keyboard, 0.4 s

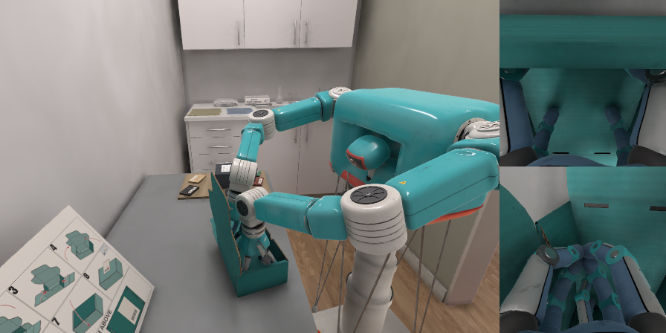R -69 516 659, -22 97 -8, 88 16 -44, 0, tips 0 -7 122, 8 0 123, 0 6 123, -8 0 123. L 3 559 572, 0 100 0, -42 0 -91, 86, tips 0 50 123, 51 0 123, 0 -49 123, -47 0 123. Base. Camera 1374, -1 40 92, 100 1 0

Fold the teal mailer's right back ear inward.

R> d4 r12 w45 l1 thumb 0 -2 1 index 4 0 2 middle 0 6 2 ring -5 0 3 L> s1 x1 index -1 0 0 ring -1 0 0
